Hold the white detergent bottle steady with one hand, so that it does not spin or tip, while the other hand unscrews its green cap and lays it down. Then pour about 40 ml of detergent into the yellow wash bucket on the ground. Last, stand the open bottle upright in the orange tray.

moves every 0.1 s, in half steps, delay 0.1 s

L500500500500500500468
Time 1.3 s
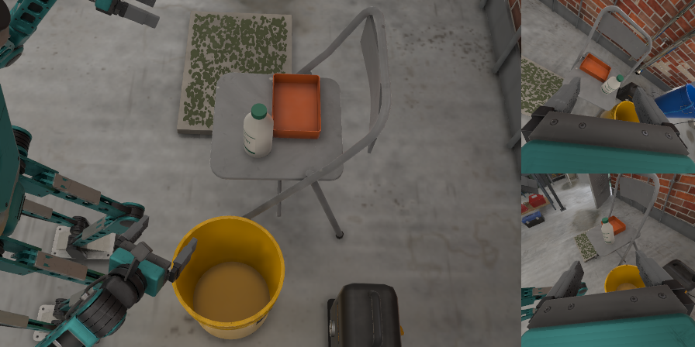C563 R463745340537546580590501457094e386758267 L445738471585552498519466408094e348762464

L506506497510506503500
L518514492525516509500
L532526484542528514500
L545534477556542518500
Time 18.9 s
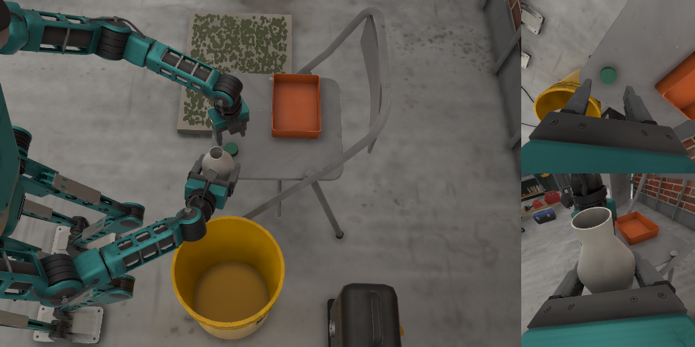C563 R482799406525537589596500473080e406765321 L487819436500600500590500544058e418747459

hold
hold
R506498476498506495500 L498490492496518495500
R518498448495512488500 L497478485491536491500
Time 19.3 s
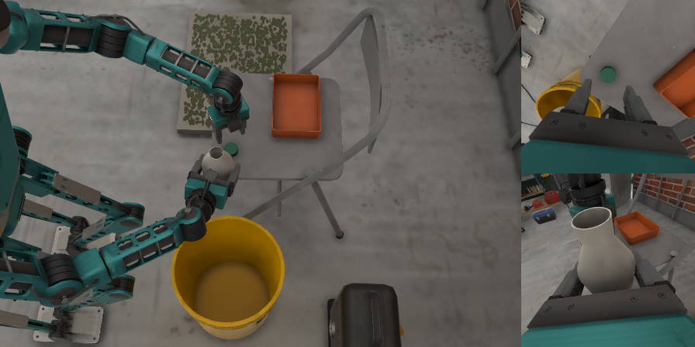C563 R482799405525537589596500473080e406765321 L486817436500600499591500542058e418747460

R527502419493520480500e464520457 L494464478489556487500
R532504401490526474500e456524452 L491456472487570482500
R533506397485526469500e455520450 L490452469486576476500
R533508399485526466500e460516457 L490452469488576473500
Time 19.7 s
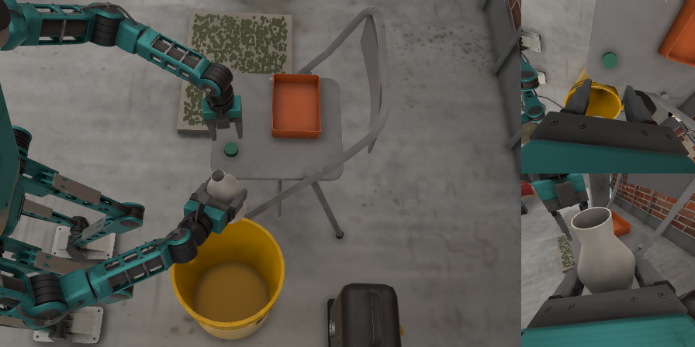C563 R488800386546538580589481458080e399769312 L485809431510599488599490498058e414745468

R531510407483526465500e463512468 L493450468492576470500
R526514413478524465500 L491450467495576468500
R525514422476522466500 L490450469496574466500
R522516428475522467500 L490450469498572462500
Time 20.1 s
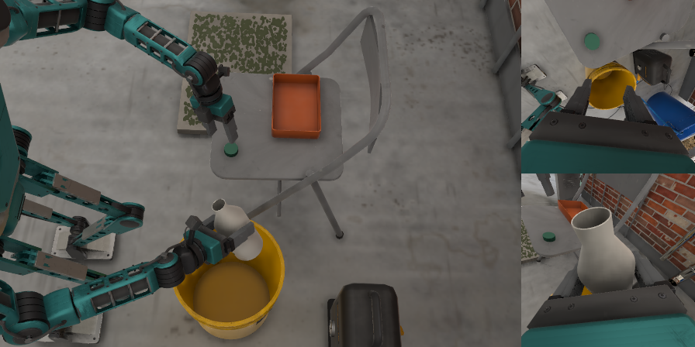C563 R495803366569533564571452448080e390772304 L483798424522594474577467446058e409741476

R522516432474520469500 L490448469500570459500
R519518437472520468500 L490448469501570457500
R519518442469520469500 L492448470505568455500
R517518445468518471500 L490450469507566451500
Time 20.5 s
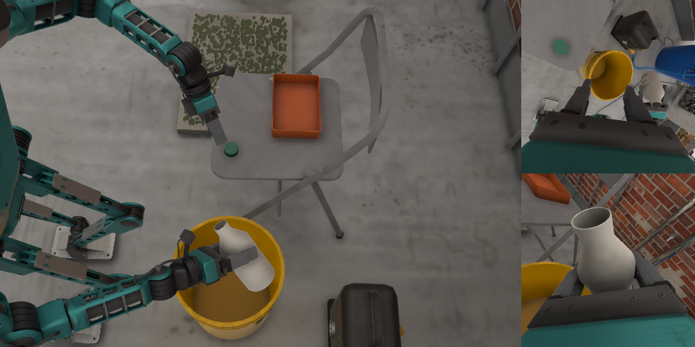C563 R499807352585526545548427452080e388772299 L480786417532585459525451417058e404737482

R514518451468516471500 L489450471509562448500
R513518452466518472500 L489448471510560446500
R511518460465518473500 L490446469512558445500
R510518466466516474500 L490448469513556443500
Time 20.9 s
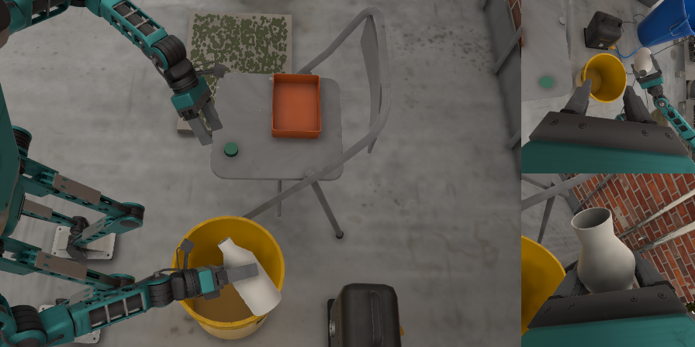C563 R502811341595515528524408468080e390771297 L478775410543573447466459416058e399733487

R509518471467514477500 L491450472514552442500
R506514481471512482500 L489454475515546444500
R502510488479508488500 L492464482513532457500
R501504494488504493500 L495478488508520473500
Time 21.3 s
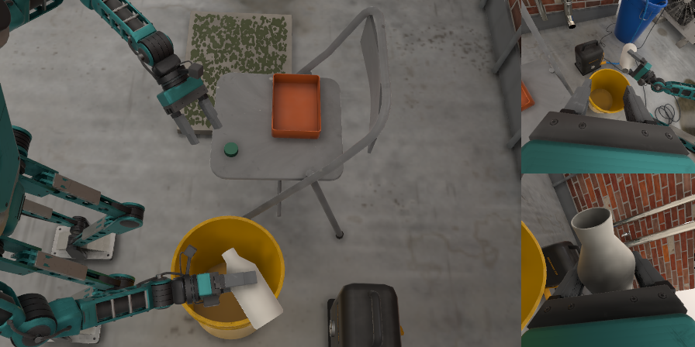C563 R504815336599505516507401489080e394770302 L476764405550560438426492433058e396730490

R501500498493502496500 L498490492502510488500
hold
L500500500500500500500
hold
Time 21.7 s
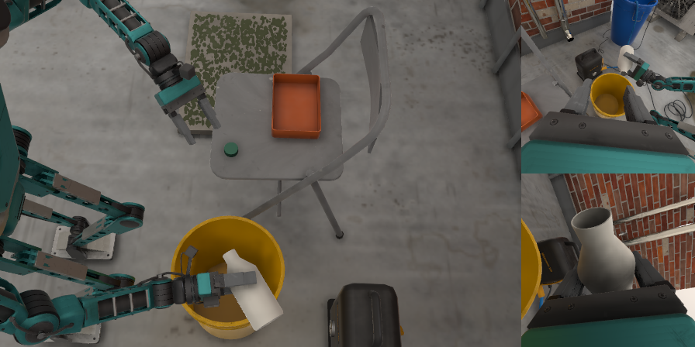C563 R504816335599504514505400493080e395770304 L475762403551557436422500438058e395729491

hold
hold
hold
hold
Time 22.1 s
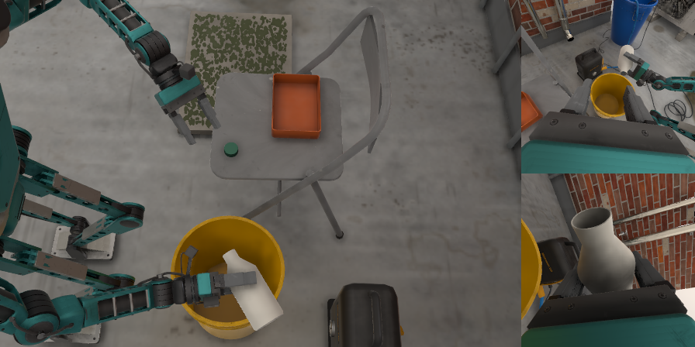C563 R504816335599504514505400493080e395770304 L475762403551557436422500438058e395729491

hold
hold
hold
R500496500497500496500
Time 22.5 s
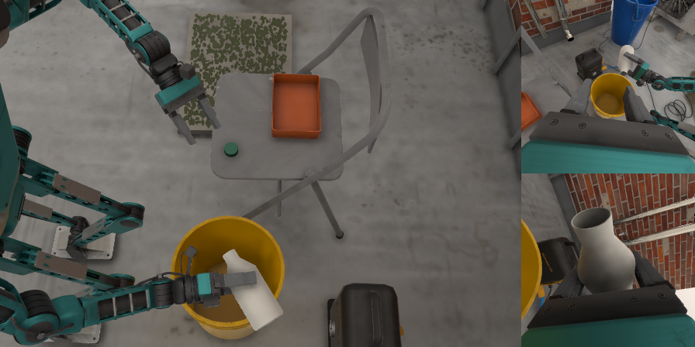C563 R504816335599504514505400493080e395770304 L475762403551557436422500438058e395729491

R500492500492500493500
R499490502490500494500
R499488502490500494500
R499490502491500495500
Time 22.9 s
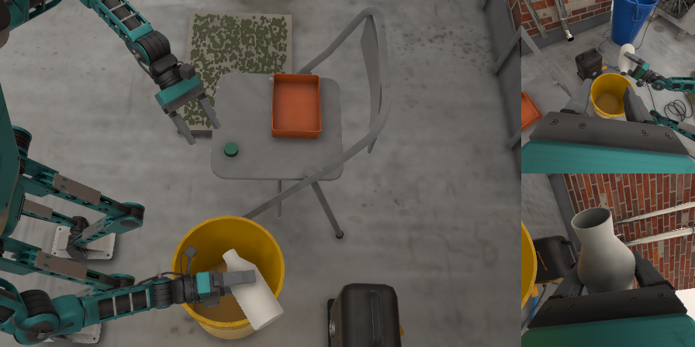C563 R504814335599501514502400498080e395770304 L475762403551557436422500438058e395729491

R500494500493500496500
R500496500
hold
hold
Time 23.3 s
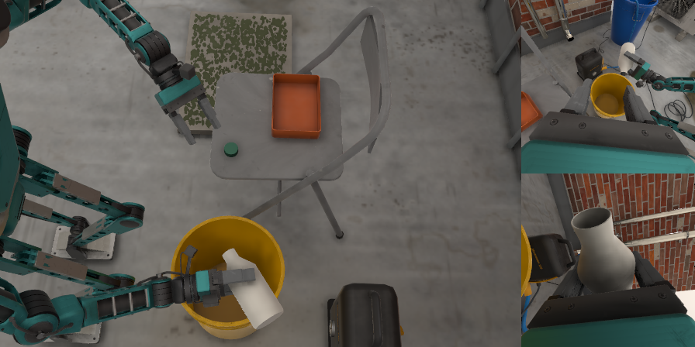C563 R504813335599500514500400502080e395770304 L475762403551557436422500438058e395729491

hold
hold
hold
hold
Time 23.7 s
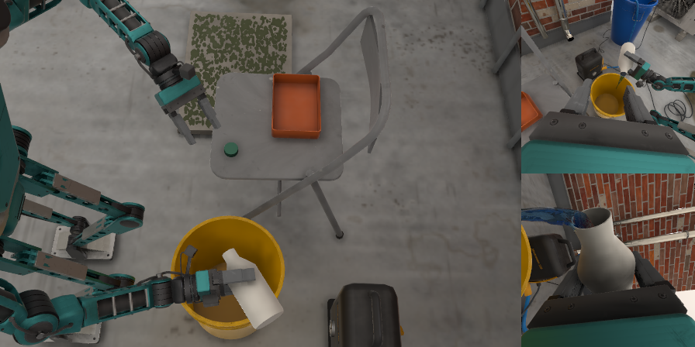C563 R504813335599500514500400502080e394770304 L475762403551557436422500438058e395729491

hold
hold
hold
hold
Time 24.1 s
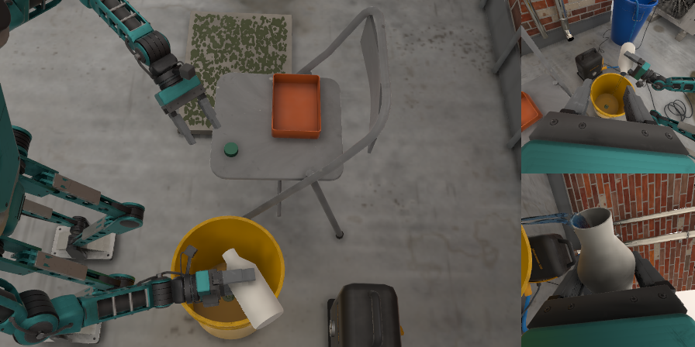C563 R504813335599500514500400502080e394770304 L475762403551557436422500438058e395729491

hold
hold
hold
hold
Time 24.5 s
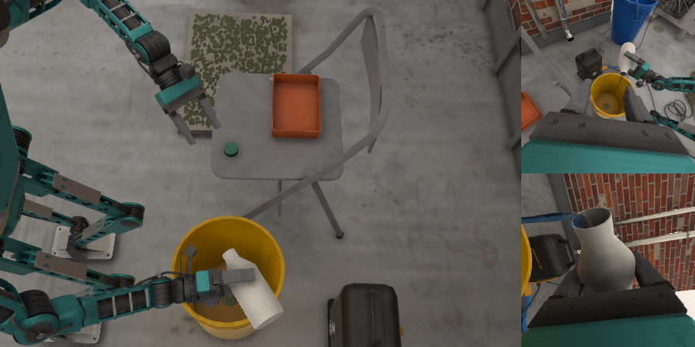C563 R504813335599500514500400502080e394770304 L475762403551557436422500438058e395729491

hold
hold
hold
hold
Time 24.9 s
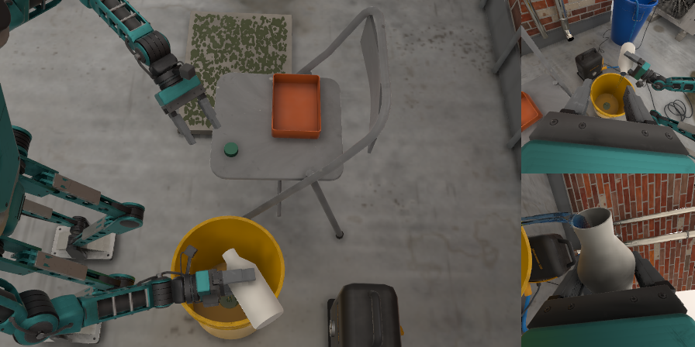C563 R504813335599500514500400502080e394770304 L475762403551557436422500438058e395729491

hold
hold
hold
hold
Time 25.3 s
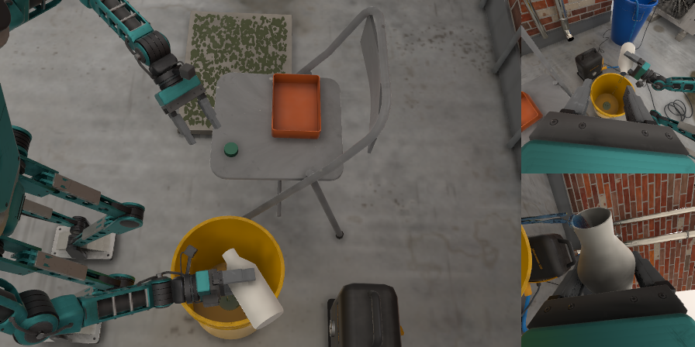C563 R504813335599500514500400502080e394770304 L475762403551557436422500438058e395729491

hold
hold
hold
hold
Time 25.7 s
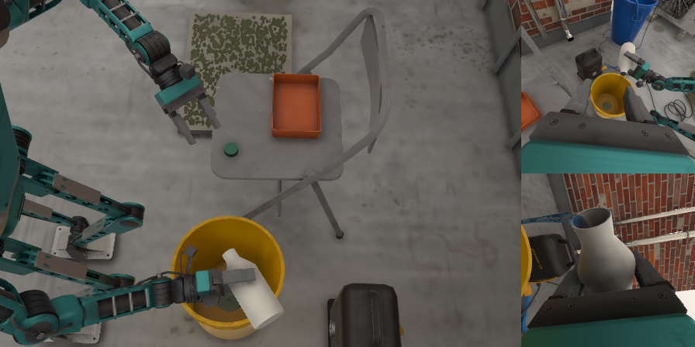C563 R504813335599500514500400502080e394770304 L475762403551557436422500438058e395729491

hold
hold
hold
hold
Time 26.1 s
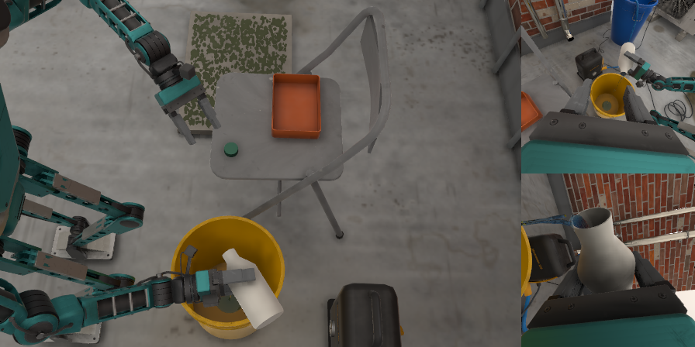C563 R504813335599500514500400502080e394770304 L475762403551557436422500438058e395729491

hold
R501504498507500504500
R501512498516500509500
R501516498523500513500
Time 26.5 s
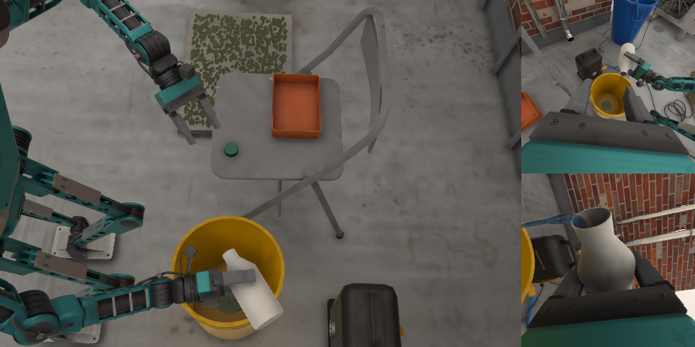C563 R504814335599502514502400498080e395770304 L475762403551557436422500438058e395729491

R499520497528500516500
R500518500530500517500
R499516502530500517500
R498514503530500517500
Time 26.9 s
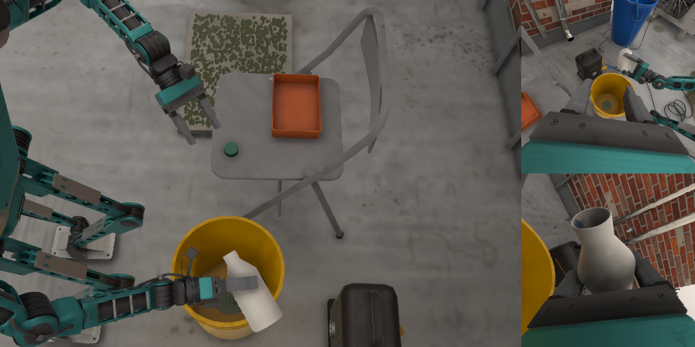C563 R504819335598511516515404476080e395770303 L475762403551557436422500438058e395729491

R497512505530500517500
R497508505524500514500
R496504503517500510500
R499500502509500505500
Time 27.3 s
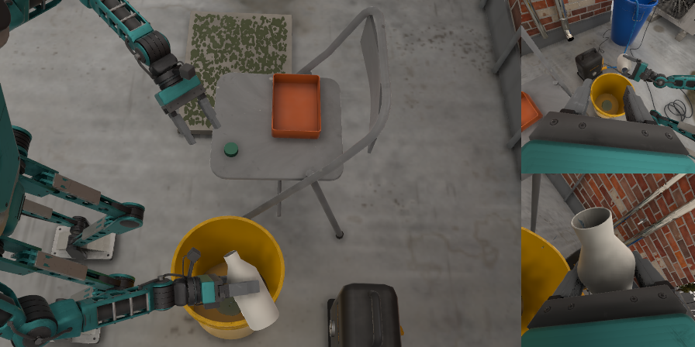C563 R504821336596519519525414456080e394770301 L475762403551557436422500438058e395729491

R499498502
R499496502500500500500
R500498500
hold
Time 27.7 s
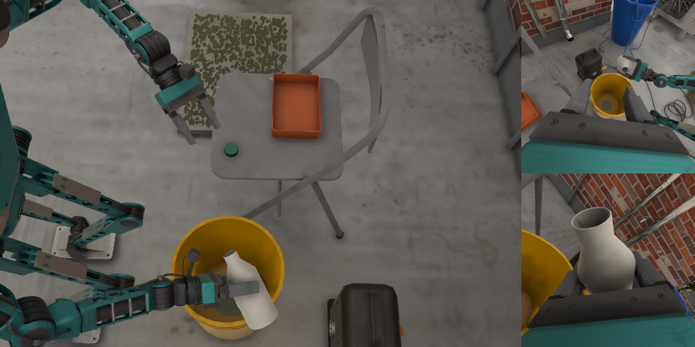C563 R503821336596521519527416454080e394770301 L475762403551557436422500438058e395729491

hold
hold
hold
hold
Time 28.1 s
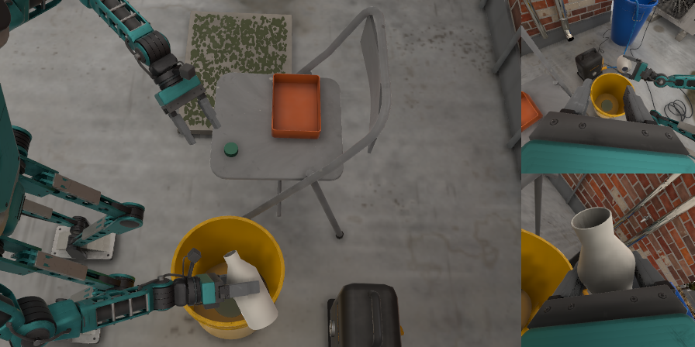C563 R503821336596521519527416454080e394770301 L475762403551557436422500438058e395729491

hold
R499496502
R499490506505496503500
R498482512514492508500
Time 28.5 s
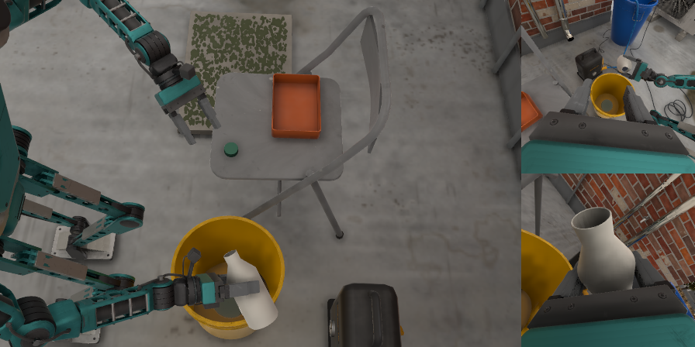C563 R503821336596521520528416453080e394770301 L475762403551557436422500438058e395729491

R495472520523486515500
R491466532529480518500
R488462542529478521500
R487462548528478523500
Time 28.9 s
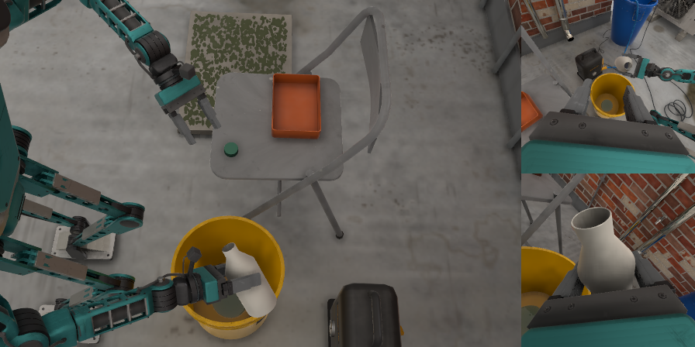C563 R502815342589528536544431443080e392769295 L475762403551557436422500438058e395729491

R486462554527478522500e496502503
R484462557526478524500e502502508
R482464565525476525500e513496505
R483464568522476526500
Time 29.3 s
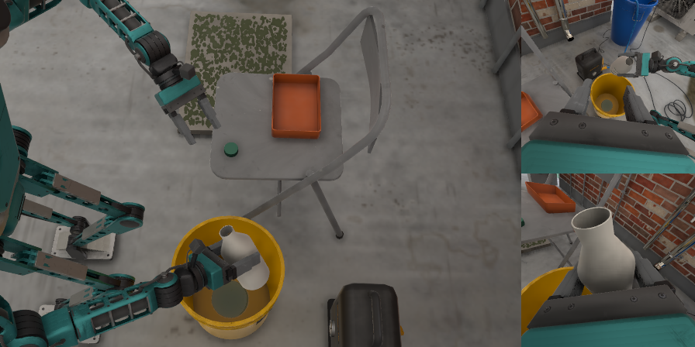C563 R499807354575534557566454440080e392769294 L475762403551557436422500438058e395729491

R479466575520474525500
R476468580519472524500
R475470589518470526500
R475474594515470527500
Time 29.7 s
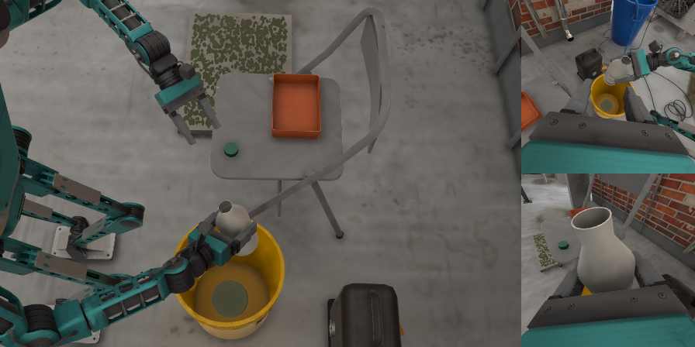C563 R494800372554537576584479451080e398767296 L475762403551557436422500438058e395729491

R473478593510470524500
R474482588507472520500
R481486567506480515500
R488492542503488506500
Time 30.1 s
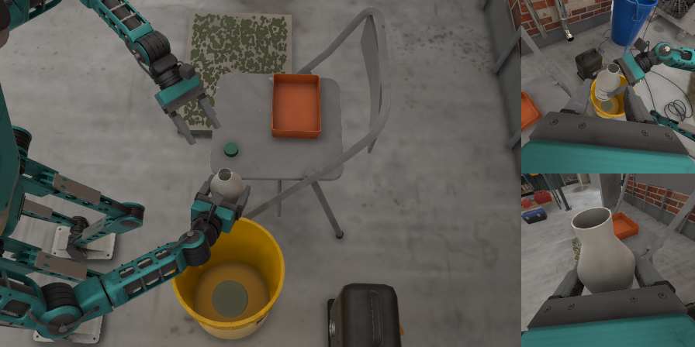C563 R488796392529538588595498470080e408763306 L475762403551557436422500438058e395729491

R495496518501494503500
hold
R500498500
hold
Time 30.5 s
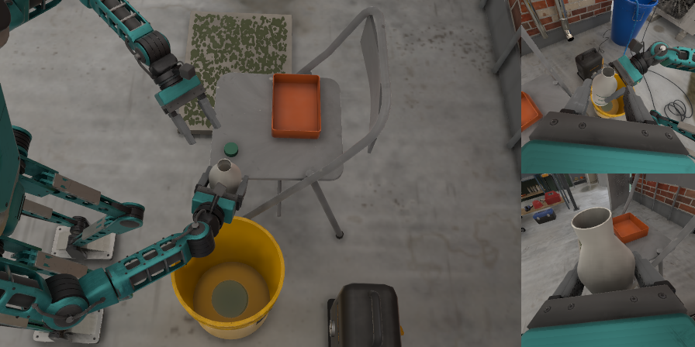C563 R487795395524538589596501473080e411761310 L475762403551557436422500438058e395729491

L501502498
L511510485
L521520471
L529528461
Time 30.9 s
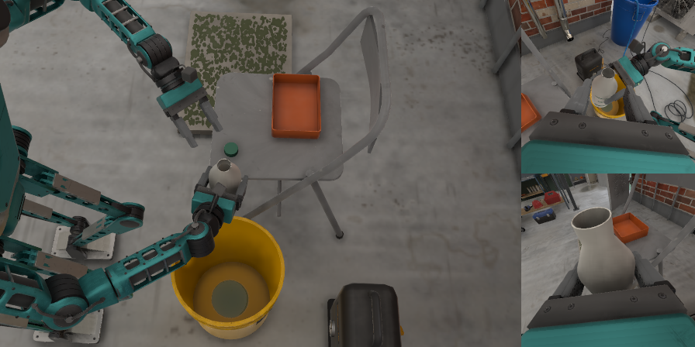C563 R487795395525538589596500473080e411761310 L477764401551557436422500438058e397730490

L533532457
L533532457
L531532460
L527528467
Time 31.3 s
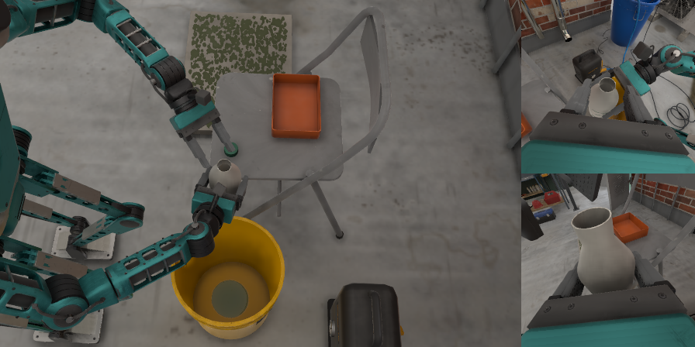C563 R487795395525538589596500473080e411761310 L484771392551557436422500438058e404739481

L522524473
L515516481
L509510489
L503504495
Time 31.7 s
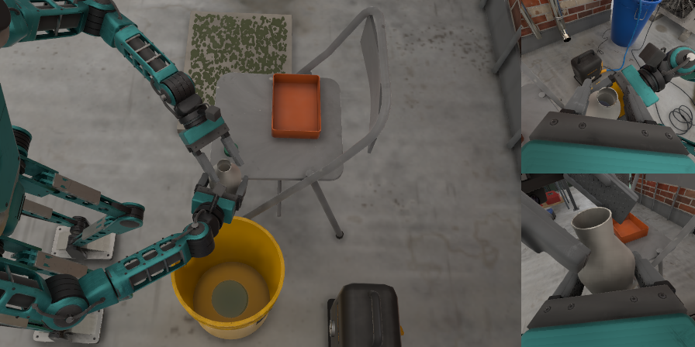C563 R487795395525538589596500473080e411761310 L489776386551558436422500438058e409743474

hold
hold
L500500500500500500460
L500500500500500500460
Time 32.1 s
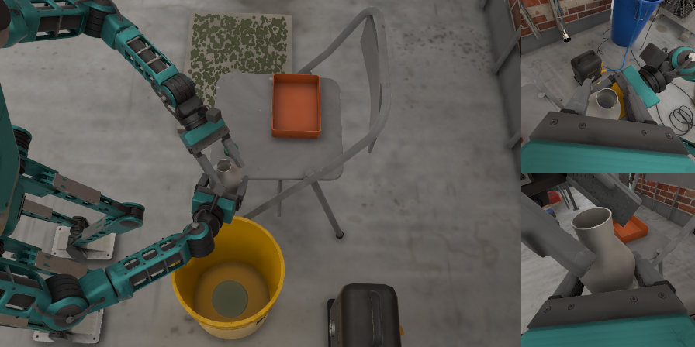C563 R487795395525538589596500473080e411761310 L489776386551557436422500438058e409744473

L500500500500500500460
L500498500500500500460
L500500500500500500460
L500500500500500500464
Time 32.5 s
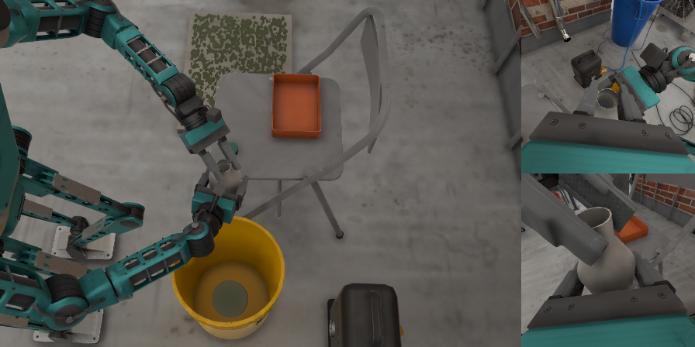C563 R487795395525538589596500473080e411761310 L489776386551558436422500438034e409744473

hold
hold
hold
R500498500501500498500
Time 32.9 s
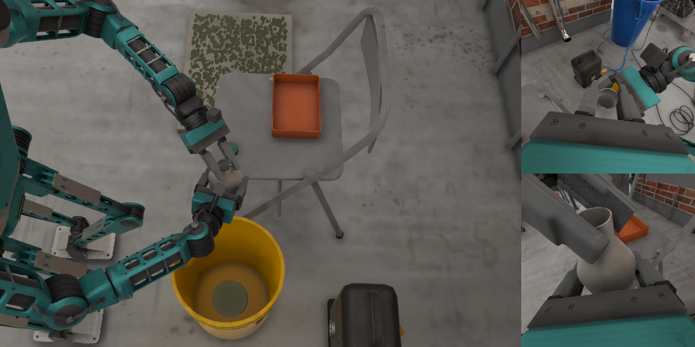C563 R487795395525538589596501473081e411761310 L489776386551558436422500438033e409744473

hold
hold
hold
hold
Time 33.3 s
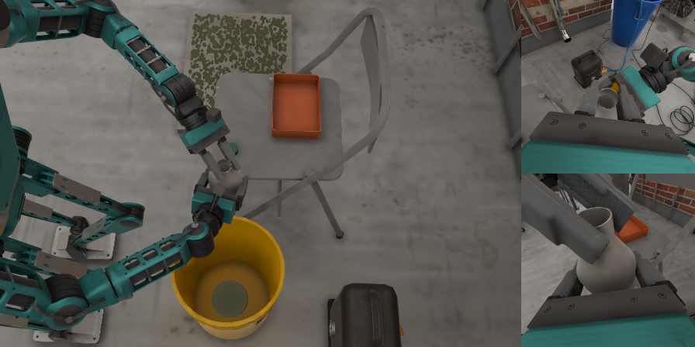C563 R487795395525538589596500473082e411762310 L489776386551557436422500438033e409744473

R500500500500500500512
hold
hold
hold
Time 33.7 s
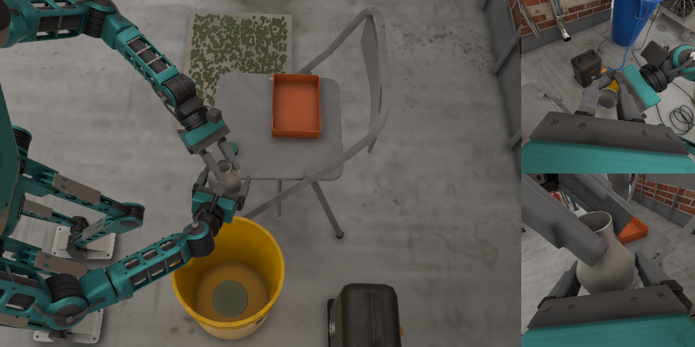C563 R487795396525537589596500473094e411761310 L489777386551558436422500438033e409744473

hold
hold
hold
hold
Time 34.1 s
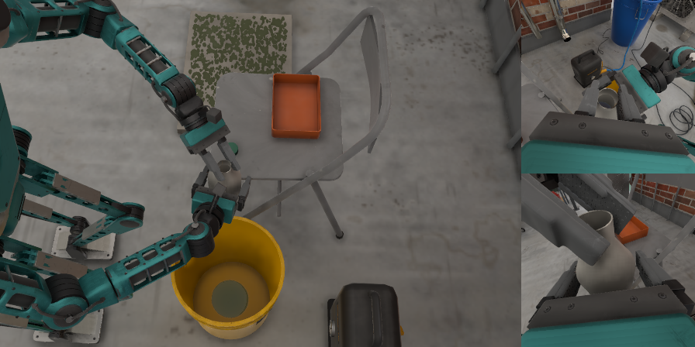C563 R487795395525538589596500473094e411762310 L489776386551558436422500438033e409744473

R495492484 L503496511500496500500
R490482465 L508498527500492500500
R483470445 L514498549500488500500
R479462431e473506434 L522500567500482500500
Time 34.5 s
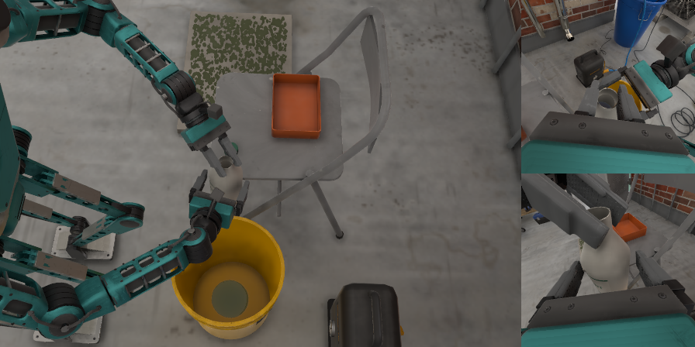C563 R486792390525538589596500473094e410762305 L490776390553558438424500435033e408744474

R478450424 L532500578500476500500
R480440425 L544500582501474498500
R480434429 L550500583500474500500
R482434435 L556500584500472500500
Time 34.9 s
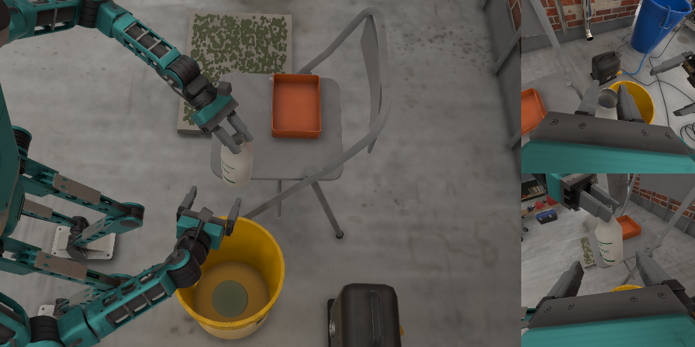C563 R481781374525538589596500473094e404762290 L498776407564557448437500422033e404742479

R487450454 L558500581500472500500e506492501
R492468470 L558500581500472500500e510492499
R496484486 L557500582500472500500
L556500580500474500500
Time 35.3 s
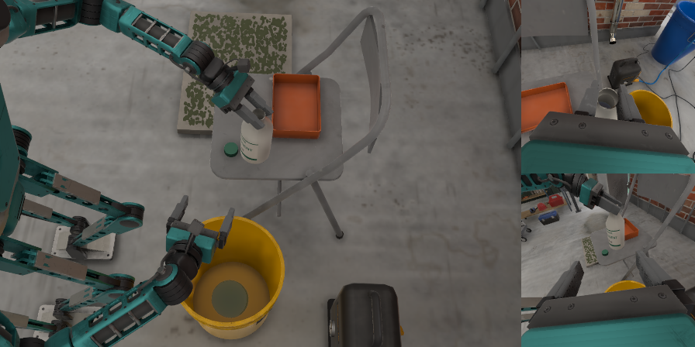C563 R478771364525538589596500473094e401759279 L511777425573557463455499411033e405740479

L558500581500474500500
L557500582500472500500
L555500581500472500500
L555500581500472500500
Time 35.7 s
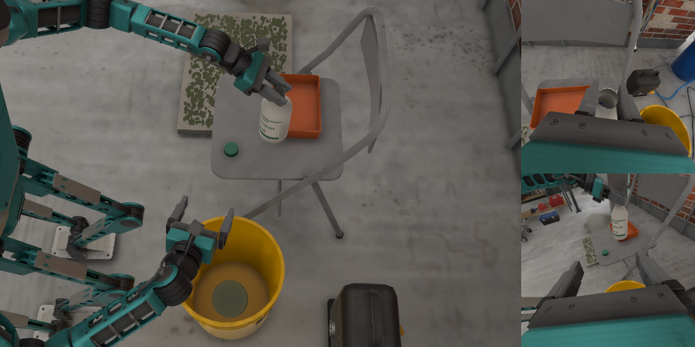C563 R478771364525538589596500473094e401758279 L524777443579557478474499403033e409740476

L555500579500474500500
L549500573500476500500
L536498554500482500500
L523498533500488500500
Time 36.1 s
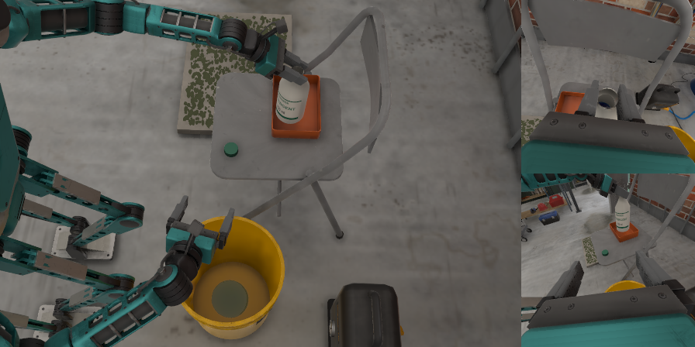C563 R478771364525538589596500473094e401758279 L535778460582557493493499400033e416739470

L510498515
hold
hold
hold
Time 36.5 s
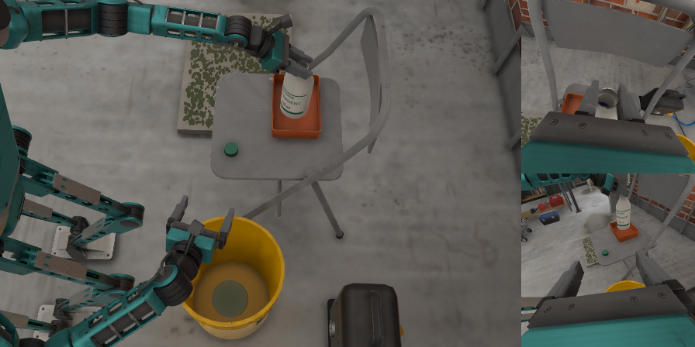C563 R478771364525538589596500473094e401758279 L538778463582557496496499400033e419738468

hold
hold
hold
L498496499
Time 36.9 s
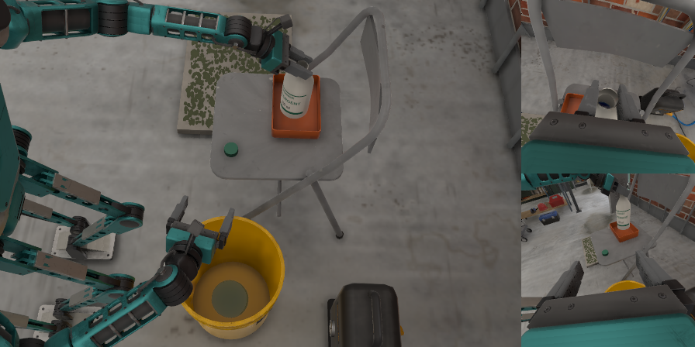C563 R478771364525538589596500473094e401758279 L537778463582557496496499400033e419738468

hold
hold
hold
L500516500501500498500
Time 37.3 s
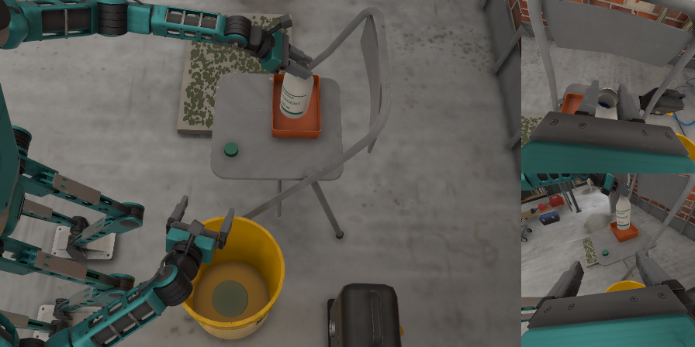C563 R478771364525538589596500473094e401758279 L537778463582557496496499400033e419738468

L500534500499500497500
L500550500499500497500
L500550500
L498548499
